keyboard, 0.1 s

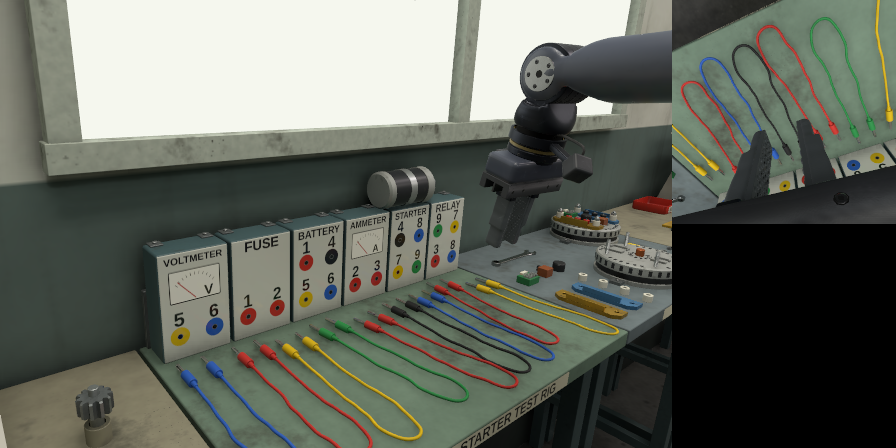R 241 207 676, -12 97 19, -84 0 -54, 25. Base. Camera 423, 1 28 96, 100 -3 0

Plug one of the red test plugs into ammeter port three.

> d10 f2 w21 i1 q1 j1 x3
